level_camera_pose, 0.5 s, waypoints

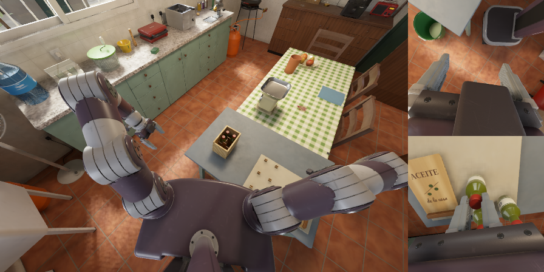R 605 830 150, 0 100 -1, 61 0 80, 23. L -254 646 380, 39 92 -9, -24 0 -97, 94. Base. Camera 953, 0 85 53, 100 0 0
R651708288500600499561500580023 L437662345539592491476500403094 B500500500

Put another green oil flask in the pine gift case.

R651701288500600500561500580000
